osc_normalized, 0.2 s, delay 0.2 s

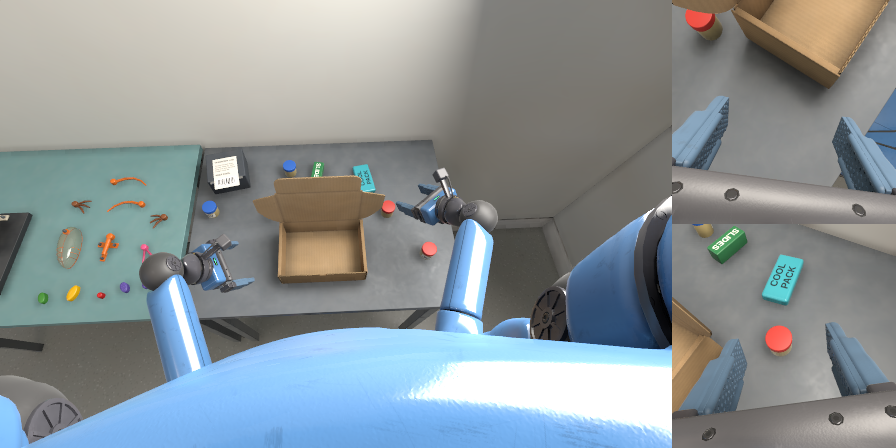R 505 -298 165, 68 31 -66, 48 -87 8, 72. L 408 180 144, 30 -45 -84, -94 -29 -17, 94. Base. Camera 91 -12 936, 43 -8 -90, -18 -98 0

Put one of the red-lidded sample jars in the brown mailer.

[0.022, 0.004, -0.003, 0.025, 0.005, -0.014, -0.53, 0.000, 0.000, 0.000, 0.000, 0.000, 0.000, -1.00, 0.000, 0.000, 0.000]
